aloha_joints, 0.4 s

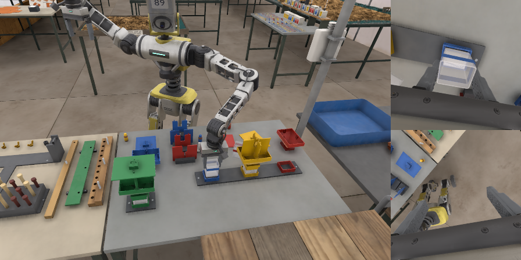R joints 167 56 -125 101 -46 115 -138, 301 -300 1317, 0 0 -100, 0 -100 0, 110. L joints 84 67 -104 83 91 -71 47, 446 433 894, -1 -1 -100, 53 -85 0, 55. Torso joints 463. Base. Camera 1152 621 1651, -74 -29 -61, -38 92 3
[1.470, 1.178, -1.815, 1.451, 1.582, -1.235, 0.829, 0.50, 2.914, 0.976, -2.176, 1.754, -0.794, 2.010, -2.409, 1.00, 0.463, 0.000, 0.000, 0.000]

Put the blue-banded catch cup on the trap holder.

[1.460, 1.182, -1.820, 1.470, 1.564, -1.218, 0.849, 0.48, 2.914, 0.975, -2.176, 1.754, -0.795, 2.010, -2.409, 1.00, 0.463, 0.000, 0.000, 0.000]
